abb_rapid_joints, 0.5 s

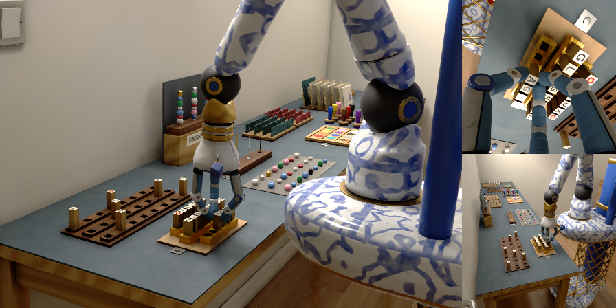R joints -48 21 -23 136 19 24 10, 346 142 55, 3 0 -100, 100 -1 3, 10, tips 0 -24 147, 7 4 146, -7 4 145. Torso joints 519. Base. Camera -155 1070 482, 43 -86 -28, -89 -46 4
MoveAbsJ [-48.2,20.9,-23.5,136.1,18.6,24.4,10.1], vmax, fine, tool0;
g_MoveTo 10.4;
Set_thumb [0.0,-23.6,146.8];
Set_index [6.7,3.7,146.1];
Set_middle [-7.1,4.2,145.4];
Set_torso [519.4];
Set_base [0.0,0.0,0.0];

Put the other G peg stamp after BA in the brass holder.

MoveAbsJ [-48.3,20.9,-23.4,136.4,18.7,23.7,10.2], vmax, fine, tool0;
g_MoveTo 12.1;
Set_thumb [0.0,-24.7,146.8];
Set_index [7.7,4.7,147.1];
Set_middle [-8.1,4.2,146.4];
Set_base [-0.1,0.0,0.0];
